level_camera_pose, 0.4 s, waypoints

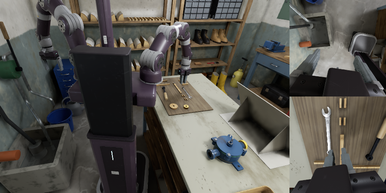R 330 613 1127, 1 100 -1, -93 1 -38, 21. L -626 454 997, 0 100 0, 100 0 -8, 94. Base. Camera 716, 1 56 83, 100 -2 0
R583653532501600499407501462021 L343613499500600500600500492094 B500500500

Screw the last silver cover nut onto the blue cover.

R572659561501600500424501435021
